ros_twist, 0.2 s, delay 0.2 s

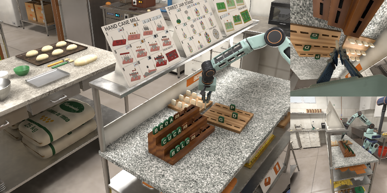R 640 5 150, 21 -37 -91, 87 48 1, 8. Base. Camera -133 1433 1046, 58 -66 -48, -76 -64 -4

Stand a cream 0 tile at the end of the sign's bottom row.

twist: {linear: {x: -0.123, y: 0.167, z: 0.011}, angular: {x: -0.01, y: 0.01, z: -0.91}}
gripper: {position: 0.000}
cmd_vel: {linear: {x: 0.000, y: 0.000}, angular: {z: 0.00}}
